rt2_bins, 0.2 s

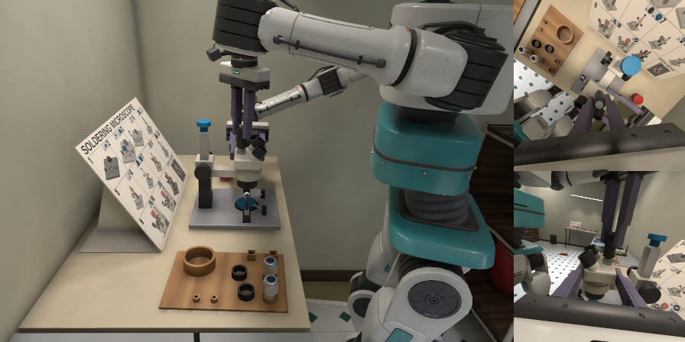R 453 -17 164, -33 93 -13, 94 34 2, 70. L 459 11 240, 2 0 -100, 90 -43 2, 27. Base. Camera 164 805 535, 27 -86 -43, -95 -32 3

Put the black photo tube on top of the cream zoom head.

0 128 128 128 128 128 128 136 128 128 124 128 128 128 254 128 128 128
